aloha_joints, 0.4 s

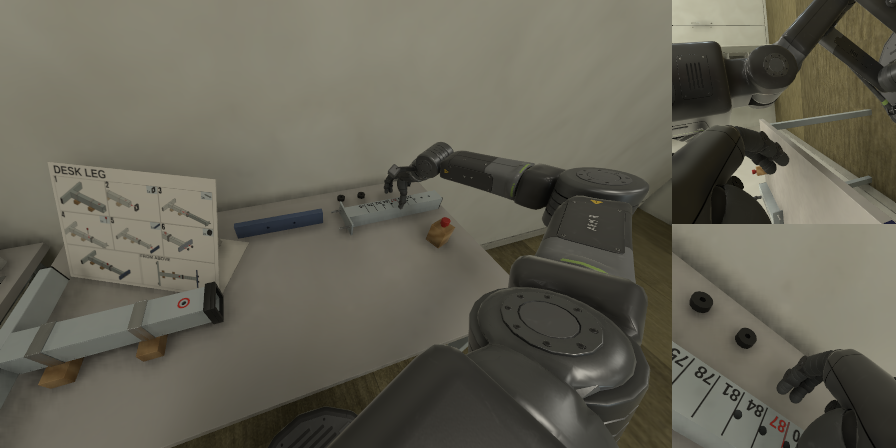R joints 69 85 -80 82 -105 41 -156, 461 -610 81, 1 -1 -100, 94 -33 1, 70, tips 15 3 125, 24 89 125, 7 89 125, -10 41 66, -22 39 59. L joints -49 60 60 111 -46 104 31, 215 391 174, 49 -57 -66, 77 64 1, 81, tips 15 2 124, 23 -94 125, 6 -95 125, -10 -41 66, -22 -40 59. Torso joints 285. Base. Head -37 42. Camera 78 -51 578, 56 -45 -70, -61 -79 3
[-0.856, 1.044, 1.055, 1.945, -0.803, 1.818, 0.545, 0.85, 0.015, 0.002, 0.124, 0.023, -0.094, 0.125, 0.006, -0.095, 0.125, -0.010, -0.041, 0.066, -0.022, -0.040, 0.059, 1.208, 1.492, -1.404, 1.428, -1.825, 0.710, -2.731, 0.73, 0.015, 0.003, 0.125, 0.024, 0.089, 0.125, 0.007, 0.089, 0.125, -0.010, 0.041, 0.066, -0.022, 0.039, 0.059, 0.285, 0.000, 0.000, 0.000, -0.652, 0.739]

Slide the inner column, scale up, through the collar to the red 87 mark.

[-0.856, 1.043, 1.056, 1.945, -0.803, 1.818, 0.545, 0.85, 0.015, 0.002, 0.124, 0.023, -0.095, 0.125, 0.006, -0.096, 0.125, -0.010, -0.041, 0.066, -0.021, -0.040, 0.058, 1.144, 1.447, -1.436, 1.374, -1.843, 0.615, -2.705, 0.67, 0.015, 0.006, 0.125, 0.024, 0.086, 0.125, 0.007, 0.086, 0.125, -0.010, 0.041, 0.067, -0.021, 0.039, 0.059, 0.285, 0.000, 0.000, 0.001, -0.652, 0.739]
